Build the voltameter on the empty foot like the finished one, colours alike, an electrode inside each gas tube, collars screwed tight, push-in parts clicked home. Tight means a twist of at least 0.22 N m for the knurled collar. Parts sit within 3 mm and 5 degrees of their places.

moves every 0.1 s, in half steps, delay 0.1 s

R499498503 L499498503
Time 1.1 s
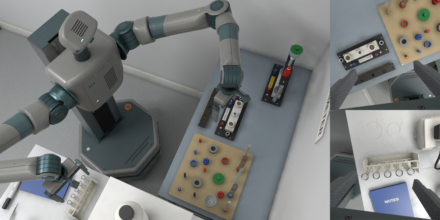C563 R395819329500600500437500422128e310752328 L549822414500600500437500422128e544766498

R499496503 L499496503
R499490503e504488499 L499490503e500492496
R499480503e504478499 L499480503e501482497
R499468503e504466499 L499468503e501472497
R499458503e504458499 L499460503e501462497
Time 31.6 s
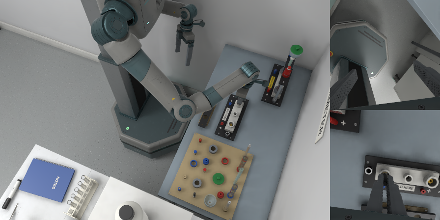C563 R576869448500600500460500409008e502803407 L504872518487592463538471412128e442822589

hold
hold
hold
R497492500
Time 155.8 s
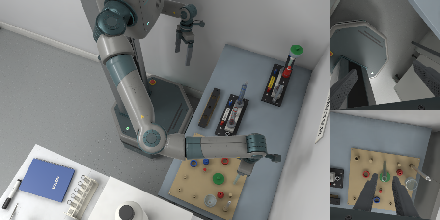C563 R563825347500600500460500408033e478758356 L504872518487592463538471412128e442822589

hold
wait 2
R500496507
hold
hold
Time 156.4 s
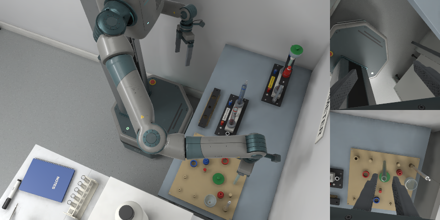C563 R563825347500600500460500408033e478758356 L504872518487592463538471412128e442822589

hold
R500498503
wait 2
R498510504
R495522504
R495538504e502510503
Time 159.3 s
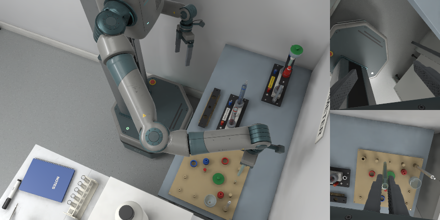C563 R567819356500600500460500408013e481756356 L504872518487592464538471412128e442822589

R546478623e560500532
R539482626
R531486630
R521488633
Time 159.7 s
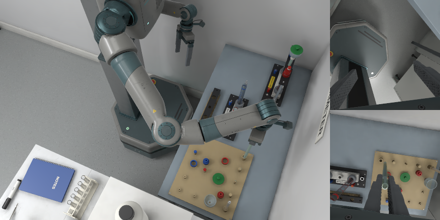C563 R575815376500600500460500408013e491756361 L504872518487592463538471412128e442822589

R512492634
R502494634
R495496635
R484500633e538516536
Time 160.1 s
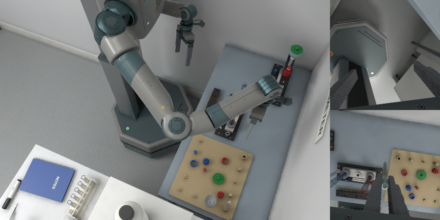C563 R578814399500600500460500408013e499759367 L504872518487592463538471412128e442822589

R475502632e536502530
R468504630e533496527
R463508624e532500529
R465514602
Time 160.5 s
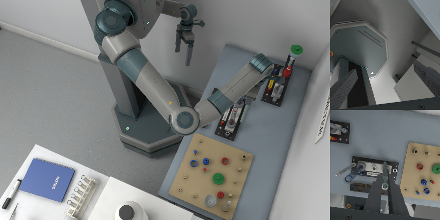C563 R574815421500600499460500408013e505760373 L504872518487592463538471412128e442822589

R471520577
R481528545
R490530520
R496524505
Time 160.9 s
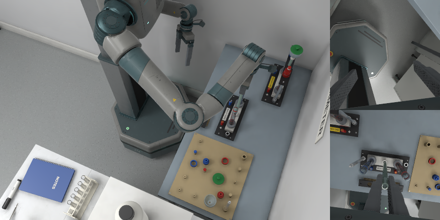C563 R570819434500600500460500408013e508763377 L504872518487592463538471412128e442822589

R498512501
hold
hold
hold
hold
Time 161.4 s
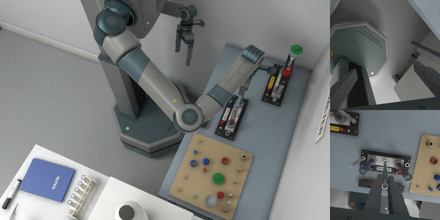C563 R570822434500600500460500408013e508765377 L504872518487592463538471412128e442822589

hold
R497498500
hold
R497498500
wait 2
R499506498
R499514498
R499520498
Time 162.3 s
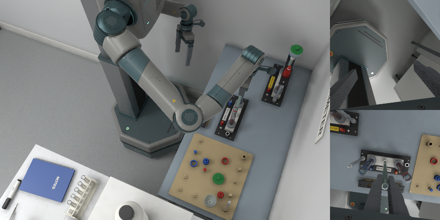C563 R570822434500600500460500408013e507765377 L504872518487592463538471412128e442822589

R498518501
R498516501
R497512502
hold
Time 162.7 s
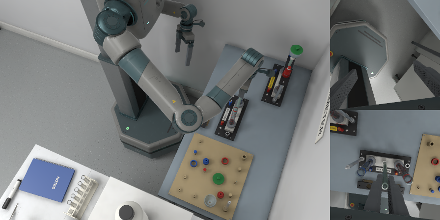C563 R570826433500600500460500408013e507767377 L504872518487592463538471412128e442822589

R498502501
hold
hold
R498506501
R498514501
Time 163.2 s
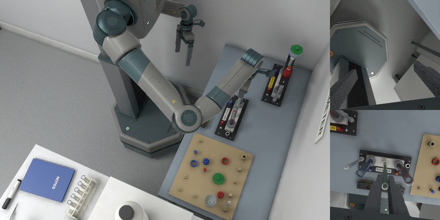C563 R570826433500600500460500408013e507767378 L504872518487592463538471412128e442822589

R498524501
R498528501
R497530502
R498530501
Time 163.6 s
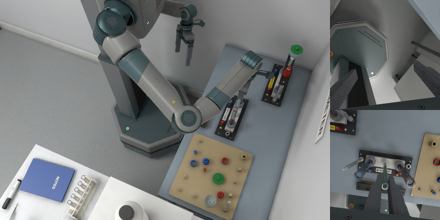C563 R570830434500600500460500408013e506769378 L504872518487592463538471412128e442822589

hold
hold
R497522500
R497512500
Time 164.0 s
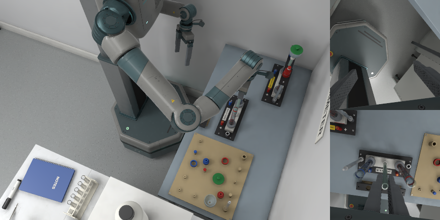C563 R570830434500600500460500408013e507769379 L503872518487592463538470412128e442822589

R497504500
R497496500
R497494500
hold
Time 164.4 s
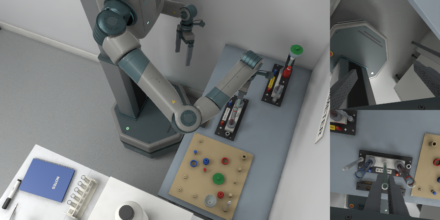C563 R570830434500600500460500408013e506769378 L504872518487592463538471412128e442822589

hold
R498494501500502500517
hold
hold
